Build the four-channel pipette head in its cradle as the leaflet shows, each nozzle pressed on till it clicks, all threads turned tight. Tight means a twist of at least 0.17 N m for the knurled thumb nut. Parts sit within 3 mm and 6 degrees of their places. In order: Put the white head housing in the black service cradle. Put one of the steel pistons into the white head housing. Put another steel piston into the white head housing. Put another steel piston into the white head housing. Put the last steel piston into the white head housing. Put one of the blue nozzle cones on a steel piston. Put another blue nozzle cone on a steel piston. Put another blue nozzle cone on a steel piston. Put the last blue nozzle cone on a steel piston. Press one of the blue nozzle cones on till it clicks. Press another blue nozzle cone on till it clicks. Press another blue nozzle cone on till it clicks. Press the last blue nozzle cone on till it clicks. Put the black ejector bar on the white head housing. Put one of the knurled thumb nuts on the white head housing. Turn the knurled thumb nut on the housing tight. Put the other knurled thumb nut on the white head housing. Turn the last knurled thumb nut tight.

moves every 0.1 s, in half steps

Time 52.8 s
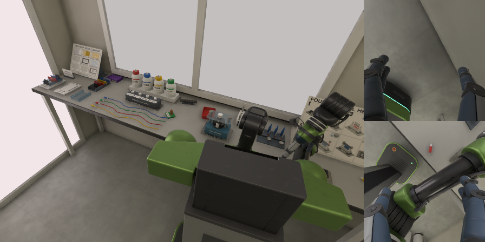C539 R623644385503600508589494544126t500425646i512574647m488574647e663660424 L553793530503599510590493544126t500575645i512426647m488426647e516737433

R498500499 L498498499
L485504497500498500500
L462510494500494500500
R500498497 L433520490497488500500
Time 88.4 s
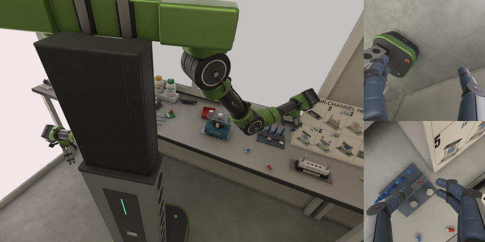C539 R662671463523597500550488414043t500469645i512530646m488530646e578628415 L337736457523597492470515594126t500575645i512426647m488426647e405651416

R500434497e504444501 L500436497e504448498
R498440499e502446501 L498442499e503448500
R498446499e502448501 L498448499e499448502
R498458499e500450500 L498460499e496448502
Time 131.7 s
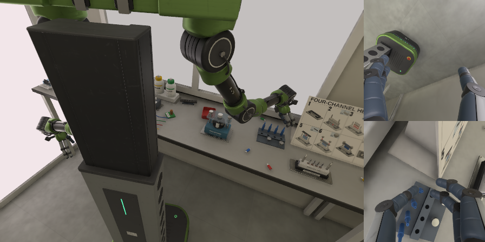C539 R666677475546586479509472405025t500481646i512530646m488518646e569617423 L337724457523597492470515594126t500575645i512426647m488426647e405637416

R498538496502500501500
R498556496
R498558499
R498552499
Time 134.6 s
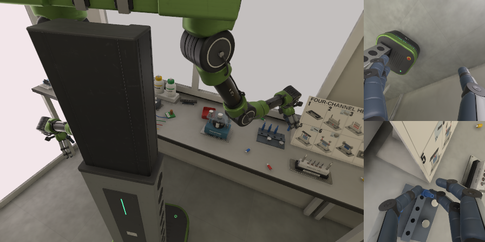C539 R669673465545586477505472404016t500488645i512530646m488513648e569619419 L337724457523597492470515594126t500575645i512426647m488426647e405637416

R528462389497516500500
R528466384496516502500
R529468383496518502500
R528468384496518502500
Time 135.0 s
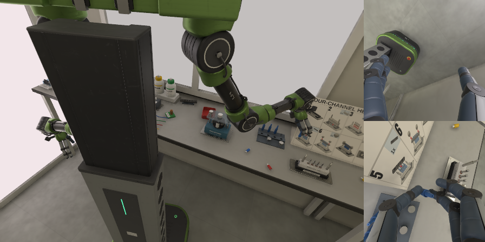C539 R674667444541586471496470405016t500488645i512530646m488513648e570621412 L337724457523597492470515594126t500575645i512426647m488426647e405637416

R528468384497518500500
R528466384497516500500
R528466381496516502500
R528466381496516502500
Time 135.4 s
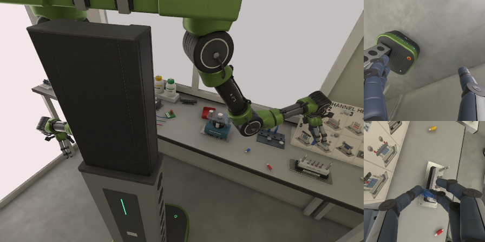C539 R679662424537586466487468406016t500488645i512530646m488513648e572621406 L337724457523597492470515594126t500575645i512426647m488426647e405637416

R528472384496516502500
R526494395497516500500
R523520408497514500500
R514542438
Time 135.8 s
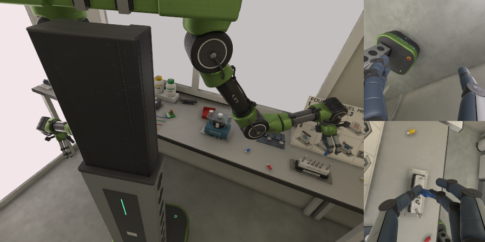C539 R683662406533586461478467408016t500488645i512530646m488513648e576619400 L337724457523597492470515594126t500575645i512426647m488426647e405637416

R505546466
R498534489500502500500
hold
hold
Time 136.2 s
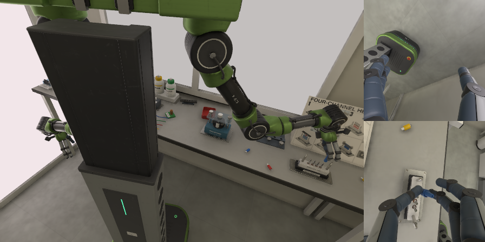C539 R684668404533586460477466409016t500488645i512530646m488513648e576619399 L337724457523597492470515594126t500575645i512426647m488426647e405637416

R498498499
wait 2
R500502500498500503500
R500506500496500505500
R500510503495500506500
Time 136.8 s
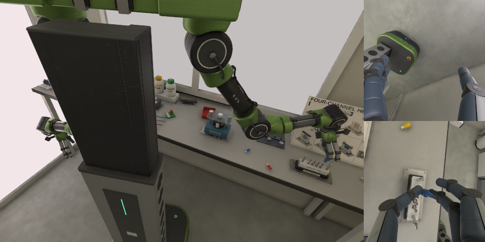C539 R684669404531586459478465409016t500488645i512530646m488513648e577618399 L337724457523597492470515594126t500575645i512426647m488426647e405637416

R500514500
R500518500
R498524499
R498530499
